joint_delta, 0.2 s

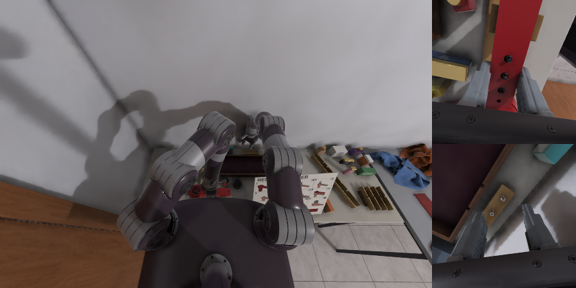R joints 3 73 15 53 0 38 42, 569 -215 875, 0 0 -100, 70 71 0, 50. L joints -41 55 15 126 -3 -17 134, 249 20 894, 0 -2 -100, -100 0 0, 37. Torso joints 852. Base. Head 0 56. Camera 14 -2 1716, 56 0 -83, 0 -100 0

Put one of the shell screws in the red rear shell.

L503501501500500499498490 B500500500
